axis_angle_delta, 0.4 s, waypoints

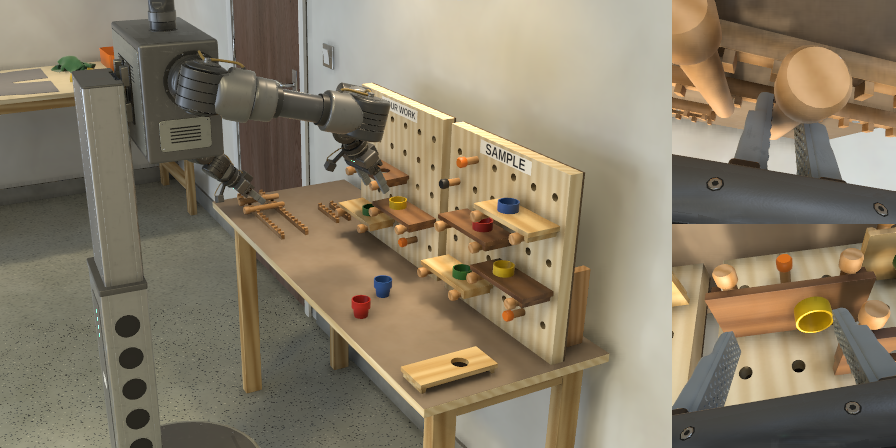R 591 -29 282, 49 9 -87, -19 98 0, 73. L 463 615 36, 72 4 -69, -6 100 0, 18. Base. Camera -371 -2042 1076, 36 85 -38, 92 -39 -1

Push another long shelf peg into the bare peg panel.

right position: -6.3 -8.2 -6.2; rotation: 0.16 -0.50 0.85 9.5
left position: 1.5 -6.6 6.6; rotation: -0.03 0.06 -1.00 0.5; gripper: 0.0
base: 0.0 0.0 0.0
